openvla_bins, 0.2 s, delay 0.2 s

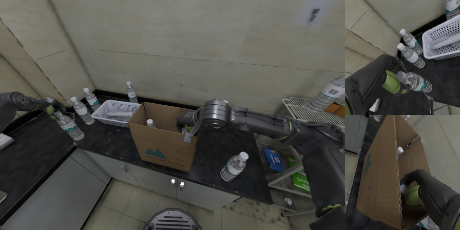R 61 76 526, 12 63 77, -70 -49 51, 19, tips 14 31 123, 24 65 125, 5 65 125, -10 43 56, -22 42 51. L -634 -3 647, -9 66 75, 24 74 -63, 52, tips 15 -14 124, 23 -80 125, 7 -80 125, -10 -40 66, -21 -39 60. Base. Head 2 44. Camera 1439, 0 -72 -69

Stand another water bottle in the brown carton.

132 129 133 128 128 128 12 128 128 128 128 128 128 128 128 128 128 128 128 128 128 128 128 128 128 128 128 128 137 128 128 128 128 128 128 128 128 128 128 128 128 128 128 128 128 128 128 128 128
